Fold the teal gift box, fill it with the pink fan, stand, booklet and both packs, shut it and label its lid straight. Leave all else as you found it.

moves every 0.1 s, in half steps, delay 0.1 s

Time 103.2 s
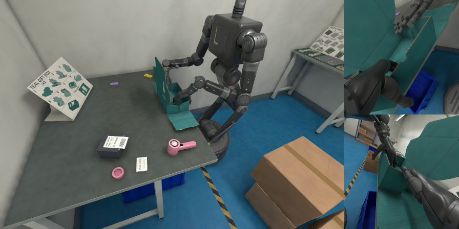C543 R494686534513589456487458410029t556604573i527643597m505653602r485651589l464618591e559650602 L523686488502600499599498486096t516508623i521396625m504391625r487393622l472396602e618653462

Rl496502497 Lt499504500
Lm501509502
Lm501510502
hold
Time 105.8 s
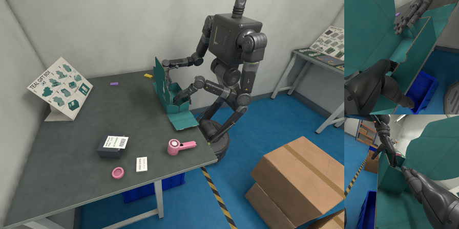C543 R494686534513589456488458410029t556604573i527643597m505653602r485651589l458620588e559650602 L523686488502600500599498486096t515513623i521396625m504394625r487393622l472396602e618653462

R495514497 L502432496499506493500m500511502
L495400496499508497500m500498500
L495396491501510498500m500491498
L507400468502518501500m500490498
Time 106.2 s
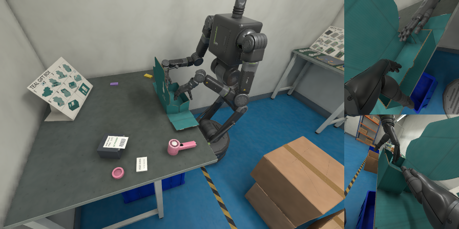C543 R494686533513589456488458410029t557604573i527643597m505653602r485651589l458620589e558650602 L523669487504600499598496481096t515513623i521396625m504400626r487393622l472396602e611653460

L520410436503526504500
L536430402504534506500
L548448381505540509500e560456394
L565472378505536509500e598450407
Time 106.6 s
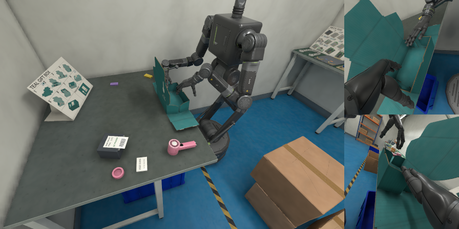C543 R494686533512589456488457410029t557604573i527643597m505653602r485651589l458620589e559650602 L530654470499600500591501459096t515513623i521396625m504394625r487393622l472396602e614647442

L580498390505526507500e624448435
R498514499l499501499 L593524407503514504500e642450468
Rl497501498 L599540419501506503500e644450500
Rl496501497 L602548427500504500500e633452524
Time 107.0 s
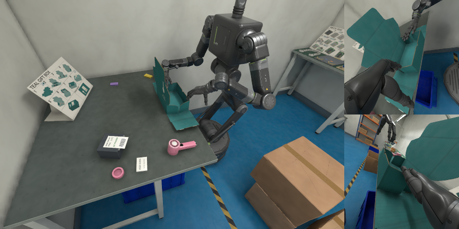C543 R494686533512589456488457410029t557604573i527643597m505653602r485651589l457620588e559650602 L548657451494600503585507448096t515513623i521396625m504394625r487393622l472396602e641637435

L602550427e620452536
Rl497501498 L601550429500502500500e602454542
L597548431500502500500e583458544
L567534452
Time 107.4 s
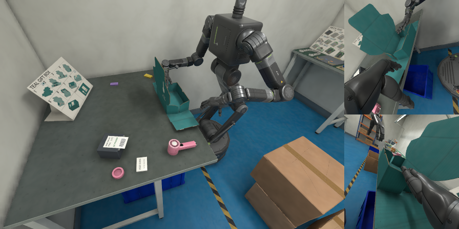C543 R494686533513589456488458410029t557604573i527643597m505653602r485651589l453621585e558650602 L569667437493600504584508446096t515513623i521396625m504394625r487393622l472396602e663628443

L527514480
hold
hold
hold
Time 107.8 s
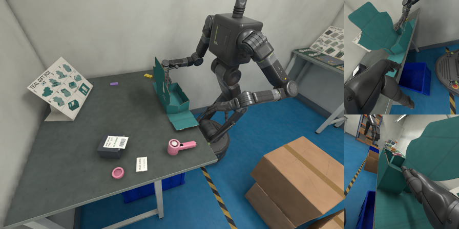C543 R494686533513589456488458410029t557604573i527643597m505653602r486651589l453621585e558650602 L573669434494600504584507446096t515513623i521396625m504394625r487393622l472396602e665626444

hold
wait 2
L496498503
hold
hold
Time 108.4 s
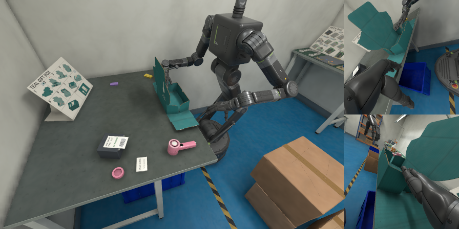C543 R494686533512589456488458410029t557604573i527643597m505653602r485651589l453621585e558650602 L573668434494600504584507446096t515513623i521396625m504394625r487393622l472396602e665626444

hold
Lt503498501i500497499
Lt530479502i501488495m500493499r500498499
Lt555449491i503474485m500479496r499488496l498496498
Lt555421471i505468477m500468490r498480491l494490493
Lt522411454m500464480r496468480l490485487
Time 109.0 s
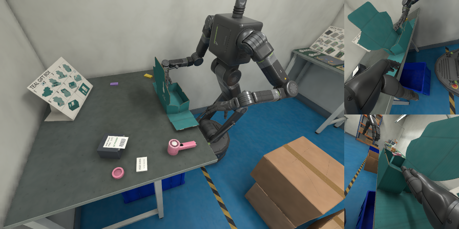C543 R494686533512589456488458410029t557604573i527643597m505653602r485651589l453621585e558650602 L573668434494600504584507446088t558482622i523379617m504380623r487386619l471394602e665626444

Lt487429459m500475482l490485485
Lt477459475i501493493m500486487l493489488
L496500500t485484490i501495495m500494494r499494493l497494493
Lt493495498i501494493
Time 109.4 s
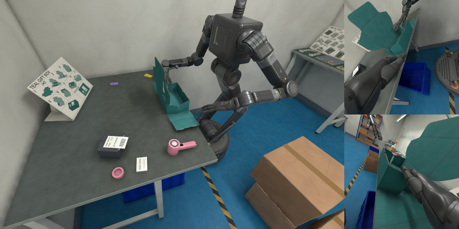C543 R494686533512589456488458410029t557604573i527643597m505653602r485651589l453621585e558650602 L573668434494600504584507446029t560399575i526362603m504348603r483358601l461379588e665626444

L497522501503498504500l500499499
R496514500 L502568501507496512500l500499499
L508608502513494519500i500500499
R495514502 L509624500514492522500l500499498
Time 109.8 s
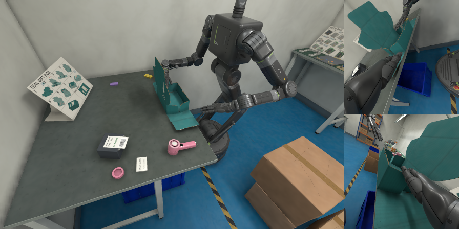C543 R494686533512589456488458410029t557604573i527643597m505653602r486651589l453621585e558650602 L574677434488599507584514448029t556396574i527359600m504346602r483355597l460377585e665630451

L500612500512492521500i500500499
L485592499511494519500i500496495
L470562499506496514500l499499499
L459530498503500508500
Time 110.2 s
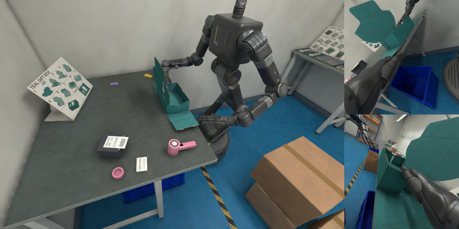C543 R493686533512589456488458410029t557604573i527643597m505653602r486651589l453621585e558650602 L572698434474595515583530454028t556396574i526361602m504346602r483355597l461378586e659637458

R497514501 L455506496501502503500
L458496495500504500500l500499498
L461492499498504499500r500501501
L462488504498506499500
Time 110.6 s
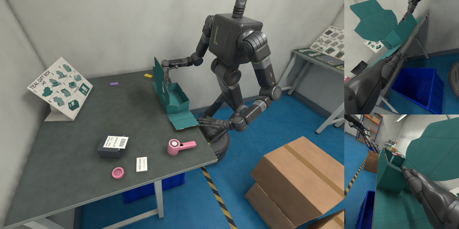C543 R493686533512589456488457410030t557604573i527643597m505653602r486651589l453621585e558650602 L564700434472594516582533453028t556396574i526360601m504346602r483356597l460377585e653640455

L462482510499508497500r499500500l500499499
L466478519498508495500
L470472526496510494500r500499499
L472468531495514493500l500499498e491502487
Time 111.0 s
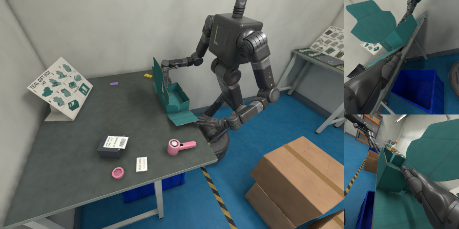C543 R493685533512589456488457410030t558603573i527643597m505653602r485651589l453621585e558650602 L558697436475595516580530448028t556396574i526360601m504347602r482356598l460377585e650641451

L471464533495516493500
L471462533496518494500m501499499
Rl499500499 L471460528497522496500l500499499
Rt499500501 L471460528500524500500
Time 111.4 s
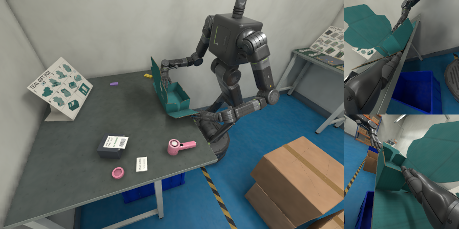C543 R493685533512589456488457410029t556604573i527643597m505654602r484652588l452621585e558650602 L552690443481597516575525438028t556396574i526360601m504347602r483355597l461378587e646641446

Rt501499501 L470464530502524501500l499498498
Rt502498501r497493509 L467470535505524504500l499498498
L469470518505522504500
Rt503498502r496494508l499501499 L476464482505516504500m502498497
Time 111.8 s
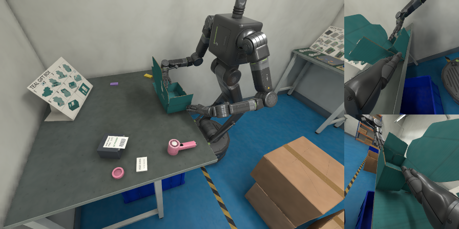C543 R493685533512589456488457410029t556604572i527643597m505654602r485651589l451621584e558650602 L547683449483596520563527427027t556396574i526360601m503348603r483355597l460376585e639642441

L473452458505512503500
L464442460504508502500m502497497l500501501
Rt500499502 L455438474504508502500m501498498
Rr497494508 L451434481502508501500
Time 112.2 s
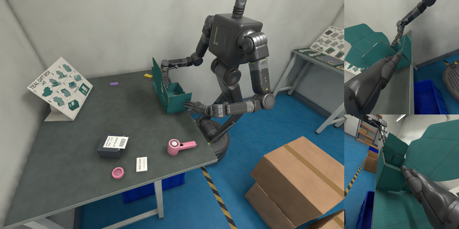C543 R493685533513589456488458410029t558604572i527643597m505654602r484651589l450622583e558650602 L541673442482596524557530423028t556396574i526360601m505346601r483355597l460376584e630639433

Rt499499502 L458446486502506501500m500499498
Rr498494508 L474470494m499499499
Lm499499499
hold
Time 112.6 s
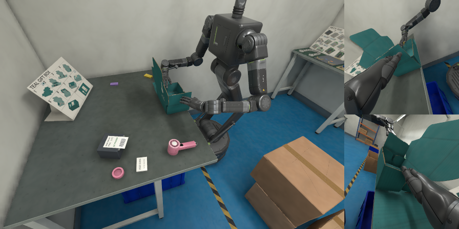C543 R493685533513589456488458410029t556604572i527643597m505654602r485651589l450622583e558650602 L534665440483595526554531421029t556396574i526359601m505346601r483355597l460377585e624638429

hold
Lt502501501i500498498m500501501
Lt517516509i499505505m500506506r500501502
Lt522544528i497518516m499517515r501509509l502503504
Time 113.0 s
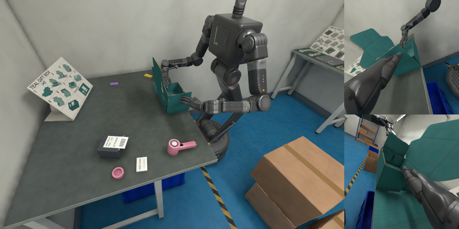C543 R493685533513589456488458410029t556604572i527643597m505654602r485651589l450622583e558650602 L534665440482595526554531422031t560399577i526360601m505347603r483355597l460377585e624638429

Lt504573543i496530521m499529518r503517515l505505507
Lt462590542i496524516m500538517r504529520l508511512
Lt441577524i498518509m500523508r504527515l509513512
Lt455542508m500515505r502520509l506509508
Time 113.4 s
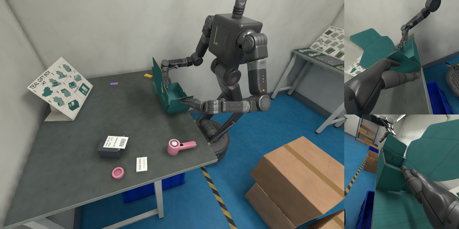C543 R493685533513589456488458410029t556604572i527643597m505654602r485651589l450622583e558650602 L534665440482595526554531422087t542491626i521391623m504386624r487383618l468388597e624638429

Lt479522497m500511502r501510503l504506504
Lt490508497m500511501l502505503
Lm500508500
Lt495502499
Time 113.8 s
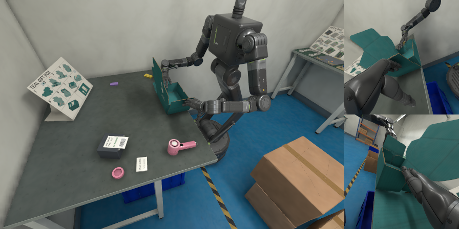C543 R493685533513589456488458410029t556604572i527643597m505654602r485651589l450622583e558650602 L534665440482595526554531422096t517511623i521396625m504398626r488393621l472398604e624638429

Lm500501500
Lm500498500
Lm500497500
Lm500496500
hold
Lm501497499
Lm501497499
hold
Lm500498500
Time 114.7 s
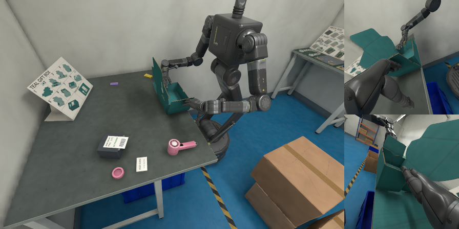C543 R493685533513589456488458410029t556604572i527643597m505654602r485651589l450622583e558650602 L534665440482595526554531422096t515512623i521396625m504393625r488393621l473399604e624638429

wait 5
Lm499499500
hold
hold
hold
hold
Lm500500499
hold
hold
hold
Lm500500501
hold
hold
hold
L480488519504506502500t500492502i500502501m500502500r500503500l500503502
L459476538507514503500t500487502i500508501m500508500r500509500l500507504
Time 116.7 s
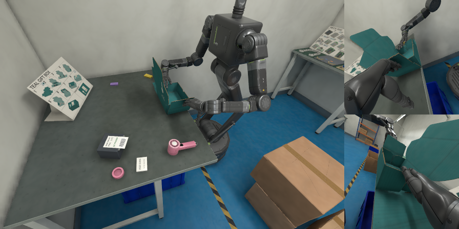C543 R493685533513589456488458410029t556604573i527643597m505654602r485651589l450622583e558650602 L534664441482595527552532421096t515511623i521396625m504395626r488394621l473399604e623638429

L450470549509516504500t500484501i500512500m500511499r500513500l500510505
L451472547511516505500t500488500i500511500m500511500r500513500l500510504
L458474546511516505500t500490500i500510500m500511500r500513500l500511502
L460478545511516505500t500488500i500512500m500512500r500513500l500511501
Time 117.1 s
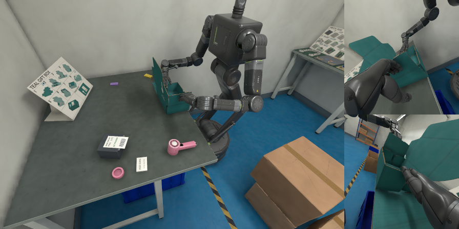C543 R493685533513589456488458410029t556604572i527643597m505654602r485651589l450622583e558650602 L524658451482592535542539418070t515494624i521410626m504409626r488410621l473412609e612640430

L471486546511514505500t500493500i500511500m500512500r500512500l500505500
R503516504 L483498545513512506500t500496500i500509500m500506500r500505500l500504500
L491506547511510505500t500497500i500505500m500505500r500505500
L494510546509508504500
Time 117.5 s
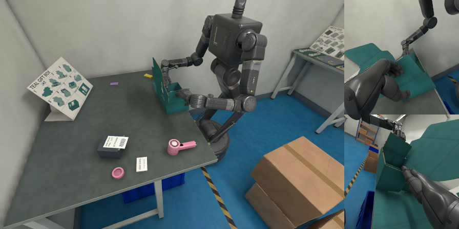C543 R493685533513589456488458410029t556605573i527643597m505654602r485651589l450622583e558650602 L520657460483588544533547418050t515487625i521422626m504421625r488420621l473420609e606642433

L493516543t500501500m501500500
L489524537500502500500t500496500i500502500m500502500
L489530532486502493500t500498500i500498500m500501500e488508516
L490534526469502485500i500497500m500501500
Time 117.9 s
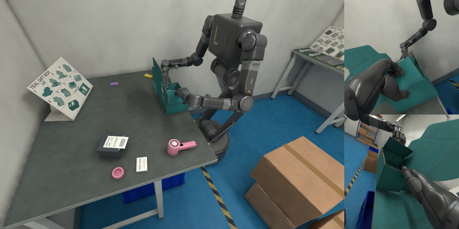C543 R493685533513589456487458410029t556605573i527643597m505654602r485651589l450622583e558650602 L519661468484589544531546417044t515483625i521425625m504424625r488423621l473420610e604644437

L490532522457502475500
L490530517450504465500
L489532513450504465500
L491536509458502471500
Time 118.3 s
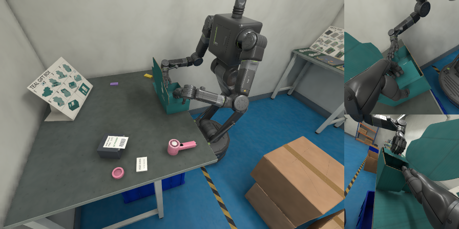C543 R493685533513589456487458410029t556605573i527643597m505654602r485651589l450622583e558650602 L518668470505599513535511407045t515483625i521423625m504424625r488423621l473420610e594641434

L496526505475500483500i500501500m500499501
Lm500499501
Lm500499501
hold
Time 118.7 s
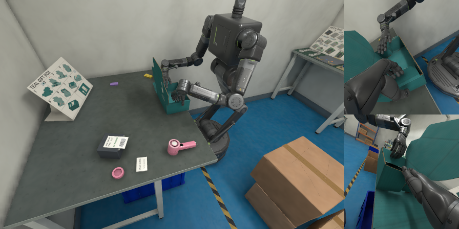C543 R493685533513589456487458410029t556605573i527643597m505654602r485651589l450622583e558650602 L518671471512599502535498406045t515483625i521423625m504423625r488423621l473420610e590640435

hold
L490512502504500497500t500495500i500505500r500505500l500503500
L484522506507500495500
L488528503t500495500i500505500m500501500r500505500l500504500
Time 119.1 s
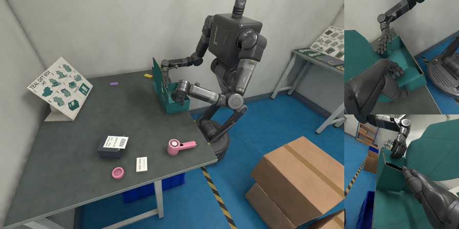C543 R493685533513589456487458410029t555605573i527643597m505654602r485651589l450622583e558650602 L516673471514599504535499406041t515481625i521427625m504422626r488426621l473423610e589640436

R502514501 L495528497t500500499i500505500r500499500l500503500
L499528497501500498500i501500500r500499500l500504500
R502512501 L500528496t501487497i500505499m500504499r500501500l500505500
L500528496t500491499i500502499m500502499r500501500
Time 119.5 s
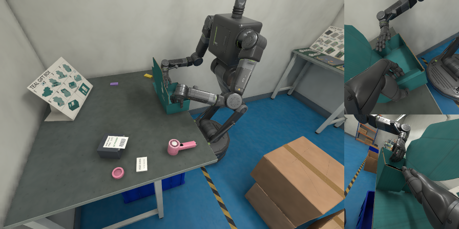C543 R493685533513589456487458410029t555604573i527643597m505654602r485651589l450622583e558650602 L516678471515599505535500406039t515480624i521429625m504424625r488426621l472427610e589640437

R503510499 L501528494t500493500
L502518496t500494500i500503500m500501500r500501500
R502510501 L501508498t500493499i500504500m500502500l500501500
L500502496t501492499i500506500m500503500
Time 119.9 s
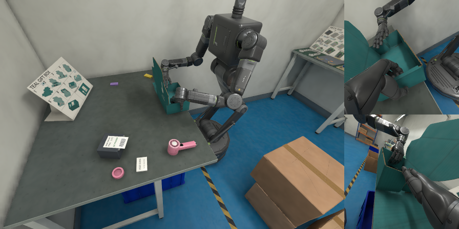C543 R493685533513589457487458410029t555604573i527643597m505654602r485650590l450622583e558650602 L516682470515599505535500406032t515476624i521431625m504426625r488427621l472429610e590641437

Lt501491498i499507499m500503500r500501500l500502500
L500500496505500503500t501490498i499507499m500503500r500501500l500502500
L501498494509500504500t500489497i500507498m500503499l500503500
L501498494511500505500t500489498i500508498m500503500r500501500
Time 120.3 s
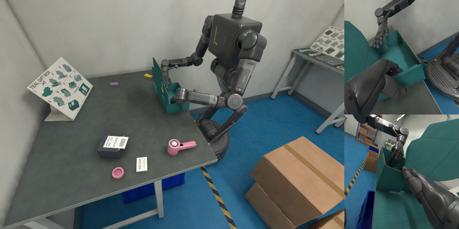C543 R493685533513589457487458410029t555604573i527643597m505654602r485650590l450622583e558650602 L517682469514599508535503406025t516472623i521433625m504430625r488428621l472432610e591641436

L501498494511500505500t501489497i500510497m500503499r500502500l500502500
L502498492513500504500t501488497i499512497m500504499
L502498492513500504500t501487497i499514497m500505499r500502500l500502500
L502498492512500503500t501487496i499514496r500502500l501503499
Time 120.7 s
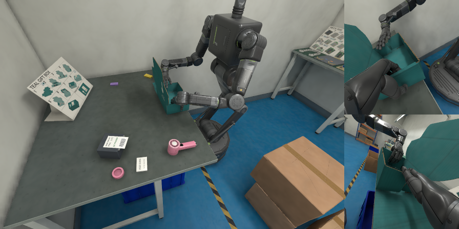C543 R493685533513589457487458410029t555604573i527643597m505654602r485650590l450622583e558650602 L517682468511598516534512407022t516469623i521433625m504431624r488430621l472433610e592641436

L502496492511500505500t501486496i500515495m500505499
L502496492511500505500t501484495i500517494m500506498r500503500
L502498492510498503500t501483495m500506498
L501498494508498502500t501483495i499517495m500506498r500503499l500502500
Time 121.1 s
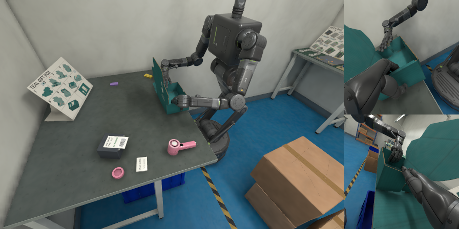C543 R493685533513589457487458410029t556604573i527643597m505654602r485650590l450622583e558650602 L517682468508597523534519408019t516467623i521434625m504433625r488432622l473434609e594642436

Lt501482494i499518494m500506498r500503499
L501500498497500496500
L502502501489500490500t502481493i500518494m500506498l501503500
L501502503486502487500t502480493i500519493m500506498r500502500
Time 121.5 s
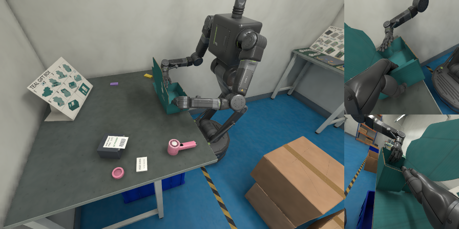C543 R493685533513589457487458410029t556604573i527643597m505654602r484650590l450622583e558650602 L517682467511597522535517408015t515466623i521437625m504435624r488434621l472435609e593641436

L501504503489502486500t502479492m500506498l500503499
L503506504489500486500t503477491i499519493m500506498r500502500
L505508503491500487500t503475490i499520492m500506498r500502500l499502500
L505508503494502490500t503474489r500503499
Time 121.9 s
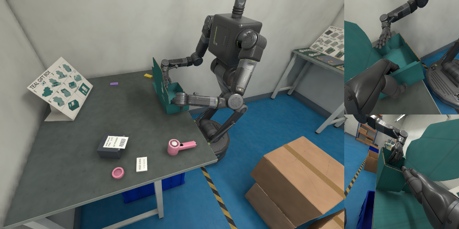C543 R493685533513589457487458410029t556604573i527643597m505654602r485650590l450622583e558650602 L517682468519597514535507407014t515466623i521438625m504437623r488435621l473437609e589640436

hold
L506508501t504473489l500503500
hold
hold
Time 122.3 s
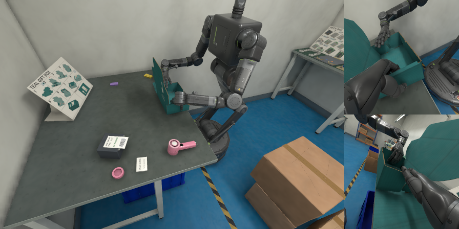C543 R493685533513589457488458410029t556604573i527643597m505654602r485650590l450622583e558650602 L517682467520597513535506406011t515465623i521440624m504439623r488437620l472439609e589640436

L505506503r500501500l500503499
hold
L505504504
L504502506t503476490i499516494m501503500r500501500
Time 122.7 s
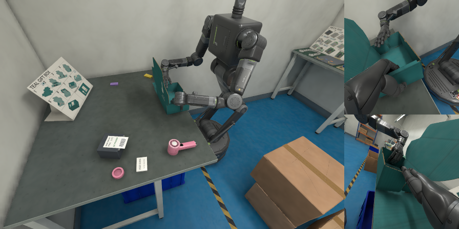C543 R493685533513589457488458410029t556604573i527643597m505654602r484650590l450622583e558650602 L518682467521597513535505406005t515462622i521443623m504441622r488438620l472441608e589640436

L503500508i499516494
Lt503477490i498517493m500504499
Lt503476490i497518493m500505499r500501500
hold
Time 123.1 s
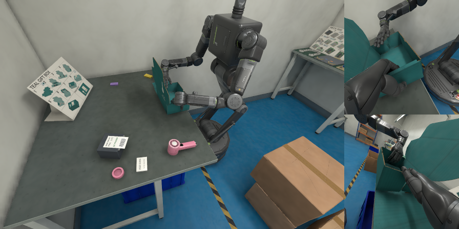C543 R493685533513589457487458410029t556604573i527643597m505654602r484650590l450622583e558650602 L518682467521597513535505406004t515462623i519444624m504442623r488439620l472441608e589640436

L500500504
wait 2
Lt505478490i503514494m500503498l500500501
L496506503t504483494i503511496m500502499l500499501
L498510504t504486495i503509496m500501499
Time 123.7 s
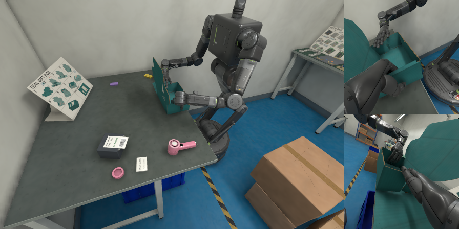C543 R493685533513589457487458410029t556604573i527643597m505654602r484650590l450622583e558650602 L518682468521597513535505406004t514462623i518444624m504443623r488440620l472441609e589640436

L498514504t502489497i501508497r500499501l500501500
L500518504t501491498i501507498m500500499
L500522504t501492498
L500522504t500492498m500500501
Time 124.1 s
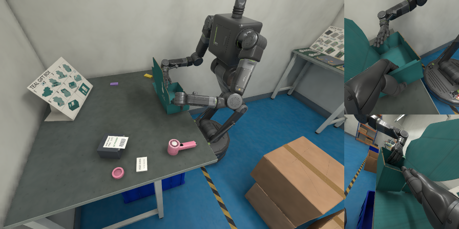C543 R493685533513589457487458410029t556604573i527643597m505654602r484650590l450622583e558650602 L518683468521597513535505406005t515464624i521444625m504442622r488439621l472442609e589640436

L503522504t500492497i499505498m500498502
L503524504
L504528502t500490497i499503499
L504530502t500490497i500503499
